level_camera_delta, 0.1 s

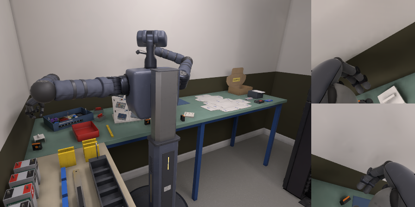R -75 218 1582, 0 100 0, -18 0 98, 29, tips 15 25 124, 24 69 125, 7 69 125, -10 40 66, -21 39 60. L -672 383 949, 0 100 0, 78 0 62, 16, tips 15 -31 124, 23 -62 125, 6 -62 125, -10 -40 66, -21 -39 59. Base. Camera 547, 0 31 95, 100 -1 0

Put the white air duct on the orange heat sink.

R500500500500500500500t500500500i501500499r500500500l500500500 L495510499500499499499t500500500i500500500m501500500r499500500l500500500 B500500500
